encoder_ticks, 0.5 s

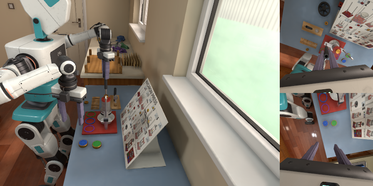R joints 107 84 -86 120 -78 107 -42, 340 -390 268, 0 0 -100, 98 -19 0, 68. L joints 111 14 -89 90 -70 96 118, 417 7 309, 0 0 -100, 64 -77 0, 19. Torso joints 375. Base. Camera 596 -1013 786, 4 87 -49, 100 1 9
3264,3003,1065,3408,1158,3262,1573,68,3311,2203,1039,3074,1256,3139,3386,19,375,0,0,2048

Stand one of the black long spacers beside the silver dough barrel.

3264,3004,1065,3409,1158,3262,1573,68,3219,2215,969,3141,1162,3039,3416,0,375,0,0,2048
